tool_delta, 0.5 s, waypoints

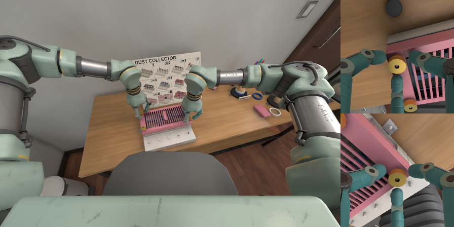R 98 484 351, 0 100 0, 54 0 -84, 36, tips 0 -26 147, 22 13 146, -22 13 146. L -159 484 386, 0 100 0, 86 0 50, 36, tips 0 26 146, 23 -13 146, -23 -13 146. Base. Head 0 52. Camera 588, 0 79 61, 100 0 0

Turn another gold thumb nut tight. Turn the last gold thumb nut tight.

R500501499500499347501t500500500i500500500m500500500 L500500501500500347499t500500500i499500500m500500500 B500500500 E498500
